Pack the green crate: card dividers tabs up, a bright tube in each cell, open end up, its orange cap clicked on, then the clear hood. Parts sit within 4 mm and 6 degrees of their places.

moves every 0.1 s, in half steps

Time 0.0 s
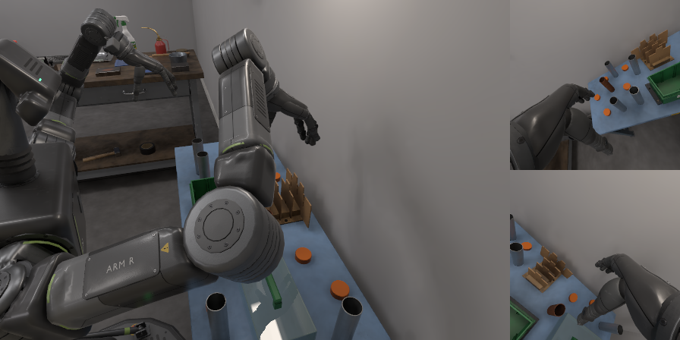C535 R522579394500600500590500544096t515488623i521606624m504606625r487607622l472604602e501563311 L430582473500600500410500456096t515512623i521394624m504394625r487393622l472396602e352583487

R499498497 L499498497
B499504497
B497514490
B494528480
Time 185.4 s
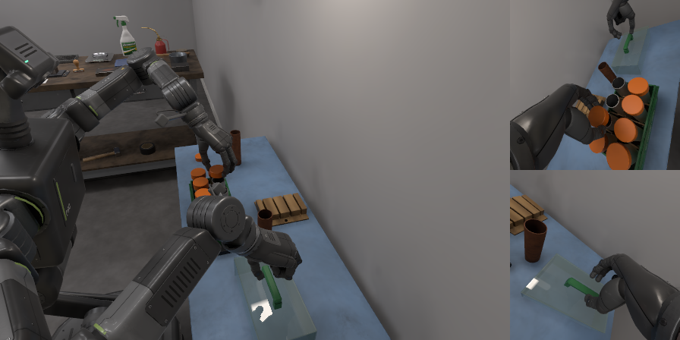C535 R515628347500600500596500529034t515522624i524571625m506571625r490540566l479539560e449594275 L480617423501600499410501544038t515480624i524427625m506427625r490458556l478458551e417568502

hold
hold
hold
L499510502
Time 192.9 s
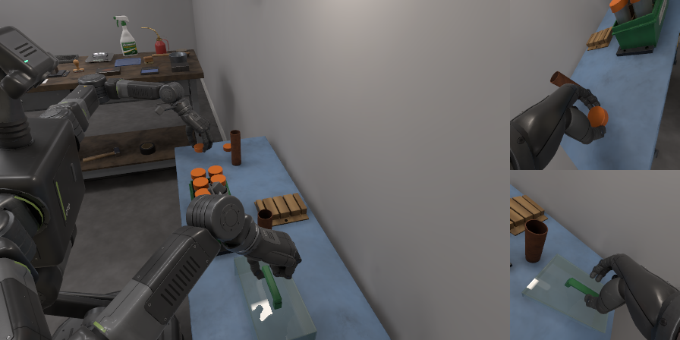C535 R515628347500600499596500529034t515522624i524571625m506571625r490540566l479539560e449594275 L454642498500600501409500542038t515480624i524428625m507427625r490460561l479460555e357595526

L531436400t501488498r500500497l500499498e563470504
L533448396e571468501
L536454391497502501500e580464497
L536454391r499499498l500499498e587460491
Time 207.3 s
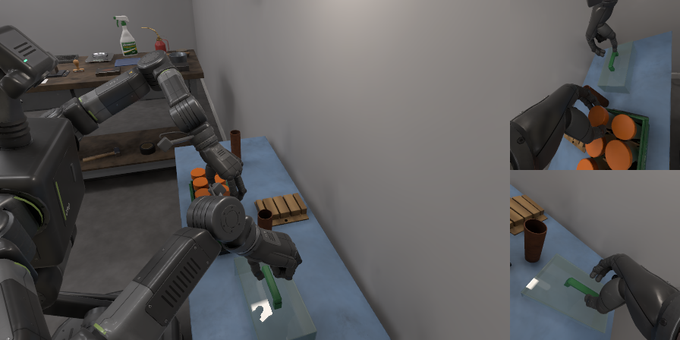C535 R515628347500600500596500529034t515522624i524571625m506571625r490540566l479539560e449594275 L487621398500600500415500553037t516479624i524427625m507427625r490457556l478458551e432566483

L497526501t500492499i499504500m500505499
L497516501t500497500i500501500m500502500
Lt500501500i500499500m500499500
Lt500501500m500499500
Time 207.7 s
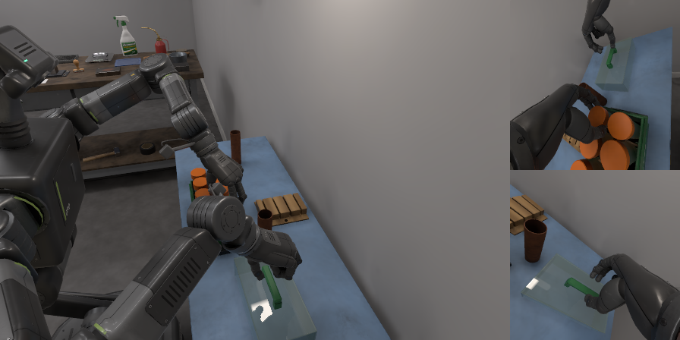C535 R515628347500600500596500529034t515522624i524571625m506571625r490540566l479539560e449594275 L487626398500600500415500553040t516481625i524426625m507426625r490457556l478458551e433568483

Lt500501500i500498500m500498500
Lt500502500i500497500m500497500
Lt500503500i500497500m500497500
Li500499500r500501502l500501501
Lt499502500i500499500r500502506l501502505
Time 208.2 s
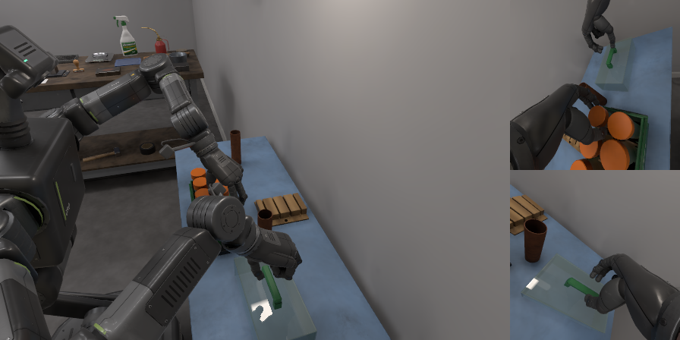C535 R515628347500600500596500529034t515522624i524571625m506571625r490540566l479539560e449594275 L487626398500600500415500553046t516483625i524423625m507422625r490457556l478458551e433568483

Lr500501504l500501503
Ll501501505
Lr500502503l501501504
Lr500502504
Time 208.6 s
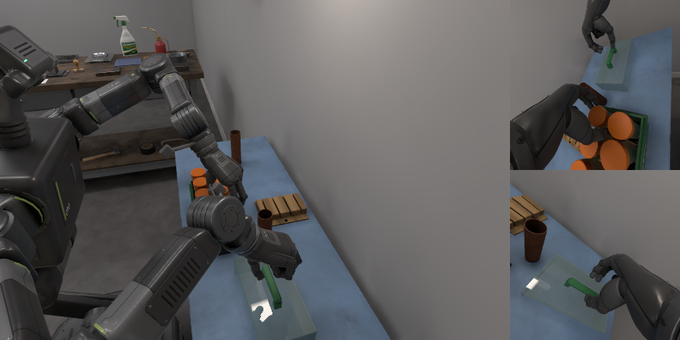C535 R515628347500600500596500529034t515522624i524571625m506571625r490540566l479539560e449594275 L487626398500600500415500553047t515485625i524422625m507422625r490459561l479460557e433568483

Ll500500502
Lr500500502l500500501
hold
L497486501r500499501
L497466501r500499501
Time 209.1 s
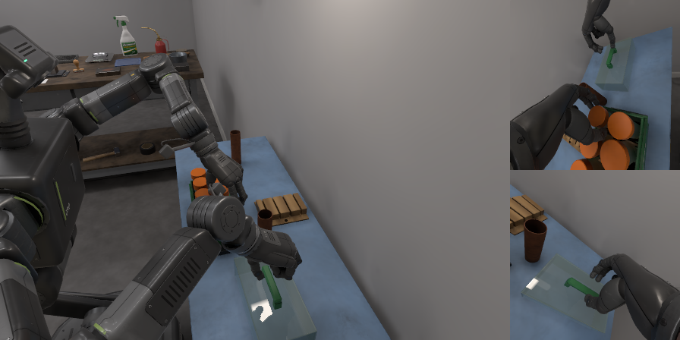C535 R515628347500600500596500529034t515522624i524571625m506571625r490540566l479539560e449594275 L487625398499600500415500553048t515485625i524422625m507422625r490460565l479461559e433568483

L499446502500494500500e491470491
L499438502500484500500e488456483
L499446502500474500500t500494500i500505500m500505500e490458480
L499464502501468498500
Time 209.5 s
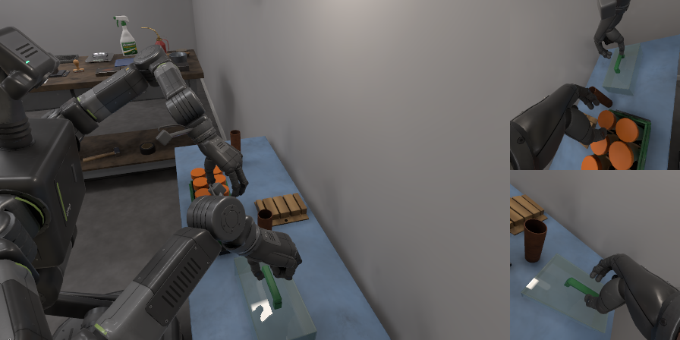C535 R515628347500600500596500529034t515522624i524571625m506571625r490540566l479539560e449594275 L487615398500600500411500545045t515483625i524423625m507423625r490460566l479461559e431561481

L498488504501466498500i500505500m500505500
L499498502500466500500i499500500m500501499
L499506502500470500500t500494499i499502500m500503499r500500499
L499516502500478500500t500498500i500502500m500502500r500500501
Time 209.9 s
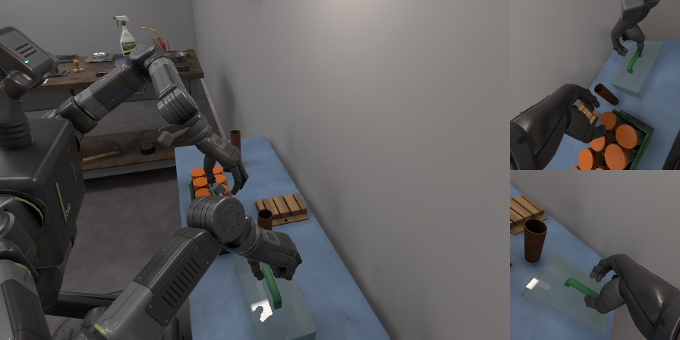C535 R515628347500600500596500529034t515522624i524571625m506571625r490540566l479539560e449594275 L488614398500600500403500523035t515478625i523427625m507428625r490460565l479461559e431557477

L497518501501486498500t500497499i500501500r500500501
Lt500494499i500503500m500503500r500500499l500500499
Lt499501500i500501500m500501500r499500500l500500501
L496498503
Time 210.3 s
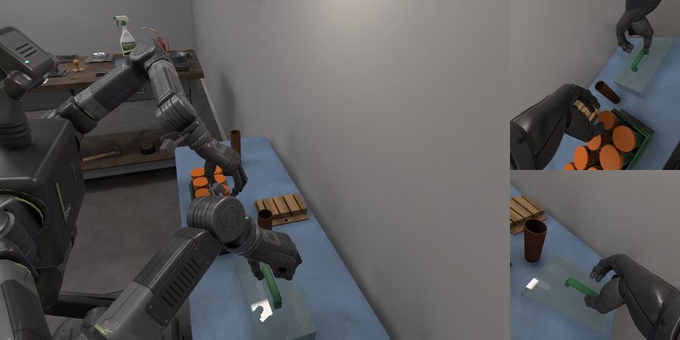C535 R515628347500600500596500529034t515522624i524571625m506571625r490540566l479539560e449594275 L488616398500600500401500517027t515473624i523430625m507431625r490460565l478461559e431557475

Lr500500501
Lt500501500i500499500
Lt515495500i501489501m500494502r500500501
Lt540475492i502467497m500478504r500500517l500501506
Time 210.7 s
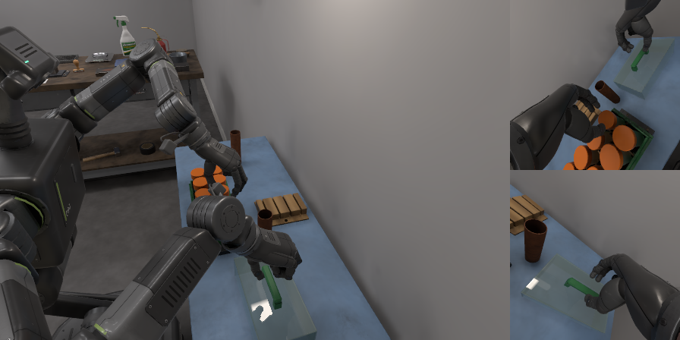C535 R515628347500600500596500529034t515522624i524571625m506571625r490540566l479539560e449594275 L488617399500600500401500517033t519475624i524427626m507429626r490460566l478461560e431557476

Lt550455477i503444484m499446497r496473548l497494527
Lt534442462i502447477m498433482r493421545l487459543
Lt499443458i501464477m498447476r493403512l478426522
Lt487464472m499478485r497428482l485431498
